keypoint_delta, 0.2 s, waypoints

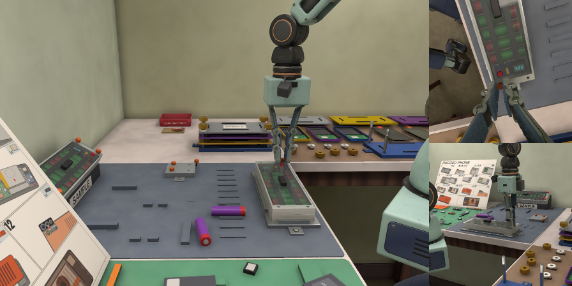R 164 265 762, 1 100 0, -100 1 -1, 10. Base. Camera 1146, 0 30 95, 100 0 0

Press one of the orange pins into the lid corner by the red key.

R501501500488500500508500500 B500500500
